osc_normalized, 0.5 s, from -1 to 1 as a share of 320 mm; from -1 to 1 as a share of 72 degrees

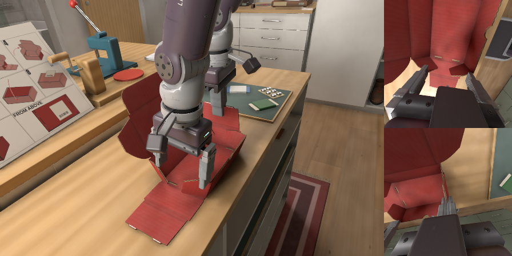R 454 -77 111, 1 -7 -100, 0 -100 7, 2. L 441 114 76, 12 -1 -99, -99 2 -12, 94. Base. Camera 206 411 407, 48 -70 -53, -85 -52 -7

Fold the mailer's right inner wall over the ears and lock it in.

[0.000, 0.000, 0.000, 0.000, 0.000, 0.000, 1.00, 0.068, 0.001, -0.019, 0.004, 0.045, -0.007, -1.00, 0.000, 0.000, 0.000]
